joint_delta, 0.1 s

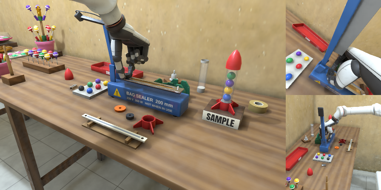R joints 25 9 93 5 51 -45, 654 -196 101, 0 0 -100, 100 -5 0, 13, tips 23 40 176, 22 86 178, 9 63 99, -14 59 88, -31 58 79. Torso joints 262. Base. Camera 59 -600 344, 79 45 -42, 49 -87 0

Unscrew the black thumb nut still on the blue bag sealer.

R500500500500500500487t497517496i503481495m500500499r500500500l501500499 B500500500
